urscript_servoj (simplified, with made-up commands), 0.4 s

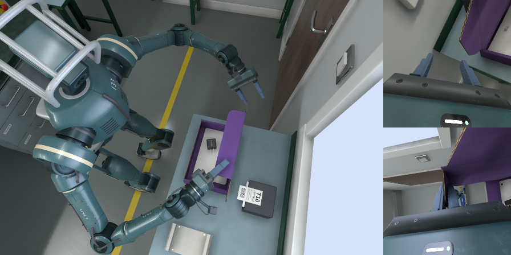R joints 38 40 -33 106 -83 26 -131, 557 -86 251, 56 83 4, 8 -1 -100, 7. L joints 58 53 -46 97 -107 54 -53, 614 228 192, 67 -46 -59, -73 -25 -64, 64. Torso joints 294. Base. Camera 550 -303 1024, -16 38 -91, 96 27 -6
right: servoj([0.6560, 0.7068, -0.5799, 1.8522, -1.4529, 0.4572, -2.2877])
right: rq_move(238)
left: servoj([1.0102, 0.9211, -0.8090, 1.6880, -1.8674, 0.9447, -0.9182])
left: rq_move(107)
set_torso([0.294])
set_base([0.000, 0.000, 0.0000])

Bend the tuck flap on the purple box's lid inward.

right: servoj([0.4830, 0.4980, -0.3684, 1.7686, -1.2378, 0.5724, -2.9494])
right: rq_move(236)
left: servoj([1.0091, 0.9217, -0.8097, 1.6921, -1.8731, 0.9453, -0.9104])
